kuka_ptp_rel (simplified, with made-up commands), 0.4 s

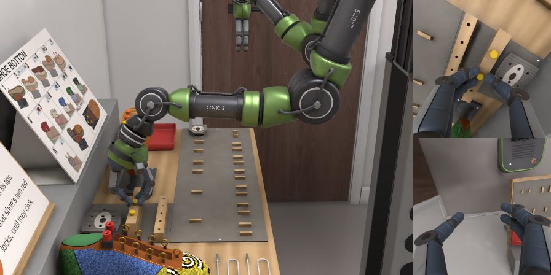R joints 41 -5 132 -30 -98 -142, 305 -491 243, 0 0 -100, 3 100 0, 65, tips 0 -41 145, 12 41 147, -12 40 147. L joints -3 12 81 -17 -59 -151, 597 215 63, -4 -2 -100, 93 36 -4, 8, tips 0 12 146, 12 -12 147, -12 -15 146. Torso joints 780. Base. Camera 424 1307 710, 0 -91 -41, -100 1 -1

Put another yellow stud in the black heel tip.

R: PTP_REL {A1 0.05, A2 -0.01, A3 0.02, A4 0.03, A5 0.01, A6 -0.03}
L: PTP_REL {A1 -0.01, A2 -0.03, A3 0.07, A4 -0.01, A5 -0.03, A6 0.01}
L: GRIP(4.7)
L: SET_thumb({thumb_x 0.0, thumb_y 2.0, thumb_z -0.6})
L: SET_index({index_x 0.0, index_y -2.0, index_z 0.7})
L: SET_middle({middle_x 0.0, middle_y 3.1, middle_z 0.3})
